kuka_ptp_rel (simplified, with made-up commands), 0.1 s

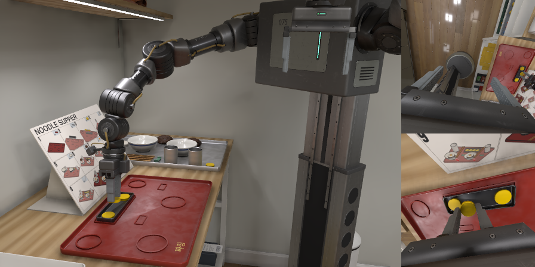R joints 76 16 -116 49 -50 9 -6, 642 -232 858, 8 10 -99, -69 -71 -13, 35. L joints 138 39 -107 139 -71 34 -128, 360 238 1273, 0 0 -100, 66 -75 0, 110. Torso joints 880. Base. Camera 979 697 1324, -56 -79 -26, -82 57 2

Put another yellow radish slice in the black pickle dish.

R: PTP_REL {A1 -0.31, A2 -0.42, A3 -0.19, A4 -1.00, A5 0.17, A6 0.40, A7 -0.29}
R: GRIP(32.9)
L: PTP_REL {A1 -0.04, A2 0.07, A3 -0.07, A4 -0.07, A5 -0.05, A6 -0.04, A7 -0.17}
